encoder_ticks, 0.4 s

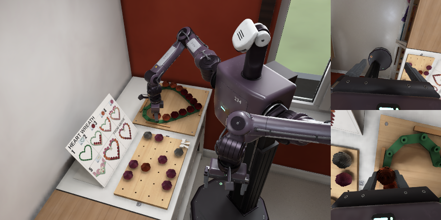R joints 74 105 -109 112 -56 -8 -54, 247 -491 51, 0 0 -100, -54 -84 0, 49. L joints 165 50 -141 125 -79 42 -165, 371 256 385, 0 0 -100, 72 -70 0, 110. Torso joints 802. Base. Camera 768 614 1213, -34 -65 -67, -87 50 -4
2885,3246,811,3325,1410,1952,1438,49,3928,2612,446,3474,1155,2523,170,110,802,0,0,2048

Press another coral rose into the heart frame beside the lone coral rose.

2862,3213,778,3296,1468,1948,1435,35,3927,2611,446,3474,1155,2524,171,110,802,0,0,2048
